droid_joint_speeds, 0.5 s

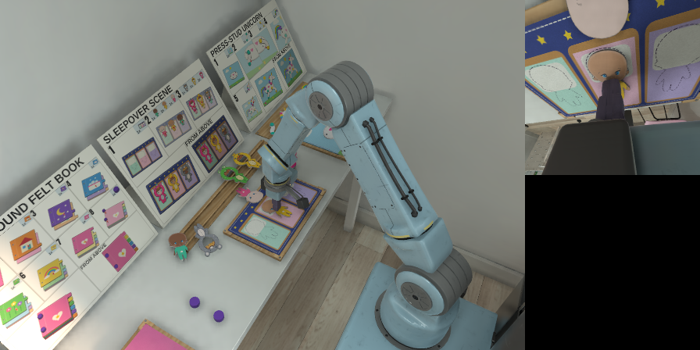R joints 16 38 -3 118 -3 29 -27, 486 -141 791, 0 0 -100, -4 -100 0, 0. Torso joints 455. Camera 112 568 1751, 35 -60 -72, -87 -50 -1

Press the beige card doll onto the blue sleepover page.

[0.00, 0.03, 0.00, 0.00, 0.01, -0.04, 0.01, 1.00, -0.001]
